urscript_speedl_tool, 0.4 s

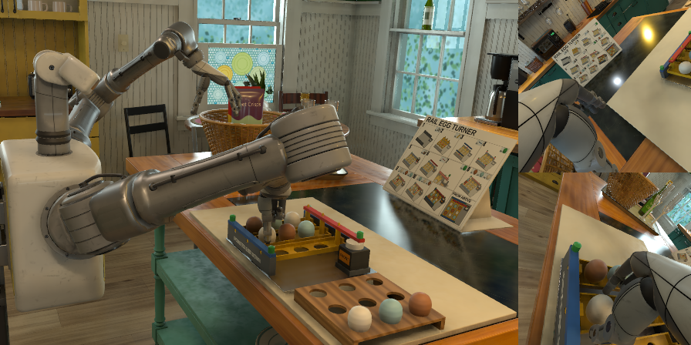R 41 489 1240, 0 100 0, 6 0 100, 32, tips 13 17 134, 16 85 136, 7 47 78, -11 45 68. L -117 266 1613, 0 100 0, -99 0 -12, 104, tips 9 10 133, 25 -112 135, 6 -113 135, -11 -113 131. Base. Camera 561, 1 27 96, 100 -4 0

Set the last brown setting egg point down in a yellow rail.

speedl(in_tool([-0.001, 0.000, -0.012, 0.00, 0.00, 0.00]), a=5) # right
rq_move(175) # right
set_thumb([0.000, 0.000, 0.000]) # right
set_index([0.000, 0.000, 0.000]) # right
set_middle([0.000, -0.001, 0.003]) # right
set_ring([0.001, -0.004, 0.002]) # right
speedl(in_tool([0.000, 0.000, 0.000, 0.00, 0.00, 0.00]), a=5) # left
rq_move(0) # left
set_thumb([0.000, 0.000, 0.000]) # left
set_index([0.000, 0.000, 0.000]) # left
set_middle([0.000, 0.000, 0.000]) # left
set_ring([0.000, 0.000, 0.000]) # left
set_base([0.000, 0.000, 0.000])
